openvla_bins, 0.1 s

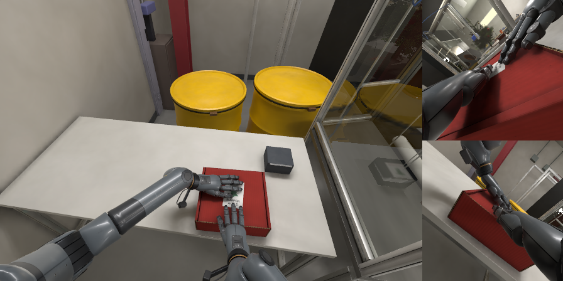R 67 346 672, 2 46 89, 5 -89 46, 28, tips 58 103 74, 33 142 98, 6 153 101, -22 143 99. L 31 228 790, 31 59 75, -94 31 15, 29, tips 58 -103 74, 33 -143 96, 6 -154 100, -22 -145 97. Base. Head 7 46. Camera 769, 0 -70 -72

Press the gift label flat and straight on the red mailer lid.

128 128 128 128 128 128 35 128 128 128 128 128 128 128 127 129 128 131 125 127 129 127 128 128 128 68 128 128 128 128 128 128 128 128 128 128 128 128 128 128 128 128 128
